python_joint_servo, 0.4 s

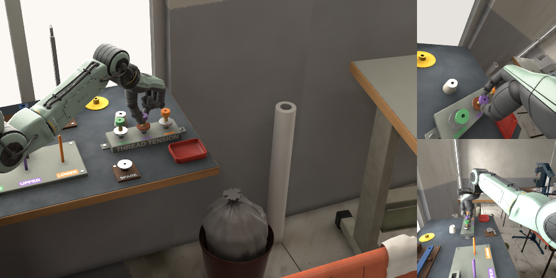R joints 34 12 96 2 -72 -3, 574 -309 861, 0 0 -100, 85 -52 0, 5, tips 15 38 147, 29 72 150, 8 53 82, -13 49 73. Torso joints 692. Camera -969 -651 1916, 81 9 -58, 12 -99 1
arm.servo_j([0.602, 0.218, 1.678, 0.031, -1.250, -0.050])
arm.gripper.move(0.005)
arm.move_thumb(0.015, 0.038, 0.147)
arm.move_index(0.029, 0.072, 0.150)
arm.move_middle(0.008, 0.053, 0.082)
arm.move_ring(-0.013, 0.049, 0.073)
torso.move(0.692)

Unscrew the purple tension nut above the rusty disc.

arm.servo_j([0.696, 0.270, 1.608, 0.327, -1.316, -0.539])
arm.gripper.move(0.000)
arm.move_thumb(0.026, 0.068, 0.137)
arm.move_index(0.027, 0.043, 0.137)
arm.move_middle(0.008, 0.053, 0.077)
arm.move_ring(-0.013, 0.050, 0.069)
